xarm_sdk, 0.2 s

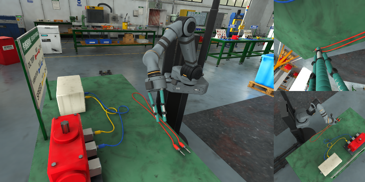R 533 -168 104, 49 25 -83, -74 -38 -55, 26. Base. Camera 1120 -276 539, -89 -3 -45, -6 100 6
arm.set_servo_cartesian([533.1, -167.9, 103.8, -146.6, -0.2, -63.0])
arm.set_gripper_position(174)
base.move(0.0, 0.0, 0.0)

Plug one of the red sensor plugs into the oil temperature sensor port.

arm.set_servo_cartesian([562.2, -132.2, 88.8, -145.9, -0.4, -58.0])
